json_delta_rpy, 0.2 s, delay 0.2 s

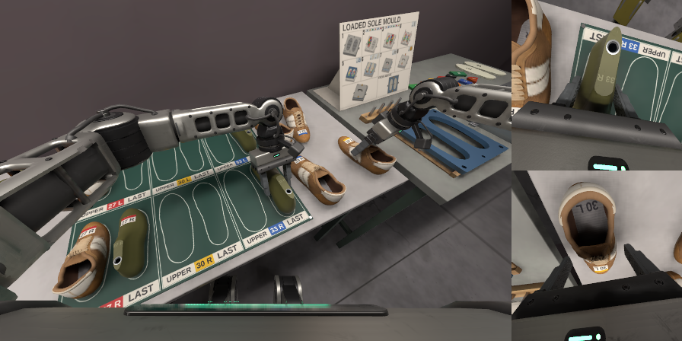R 522 -365 48, 21 13 -97, -51 86 0, 96. L 373 -61 33, -40 -18 -90, -42 91 0, 57. Base. Head 0 53. Camera 115 0 448, 61 0 -80, 0 -100 0

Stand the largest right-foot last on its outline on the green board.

{"right": {"position": {"x": 0.4, "y": 0.3, "z": -4.5}, "grip": 0.62}, "left": {"position": {"x": -0.2, "y": -0.9, "z": -2.1}, "grip": 0.63}}
